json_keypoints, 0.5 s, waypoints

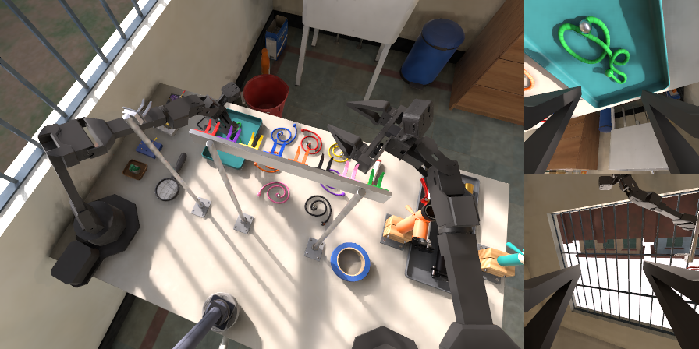R 464 -110 433, 26 96 -6, -97 26 1, 66. L 544 247 80, 40 -17 -90, 45 89 3, 63. Camera 110 -123 910, 33 20 -92, 43 -90 -5
{"right": {"points": [433.2, -225.5, 440.2, 505.4, -120.7, 432.6, 422.4, -98.7, 433.2]}, "left": {"points": [496.1, 268.2, 188.3, 563.2, 284.4, 81.7, 525.3, 210.2, 79.1]}}

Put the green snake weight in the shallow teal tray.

{"right": {"points": [433.4, -225.3, 440.1, 505.5, -120.5, 432.6, 422.6, -98.5, 433.1]}, "left": {"points": [485.6, 272.1, 267.5, 553.6, 289.3, 161.1, 514.6, 212.9, 158.4]}}
